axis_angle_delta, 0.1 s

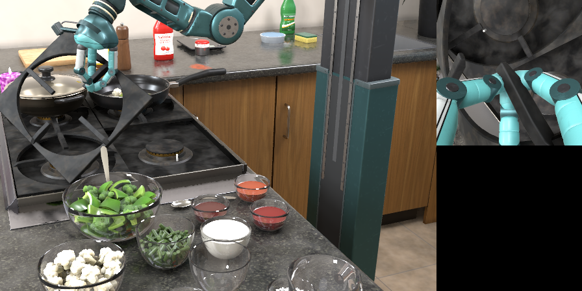R 637 -29 199, 11 -1 -99, -92 -39 -10, 0, tips 0 -7 150, 8 5 151, -3 2 148. Base. Camera 1029 1269 582, -45 -81 -37, -88 48 1

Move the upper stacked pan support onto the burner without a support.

position: -3.8 0.3 1.0; rotation: -0.39 -0.92 -0.01 2.1; gripper: 3.6; thumb: 0.0 2.7 -1.9; index: -3.5 -2.0 -3.4; middle: 2.8 -1.6 -2.7
base: 0.0 0.0 0.0
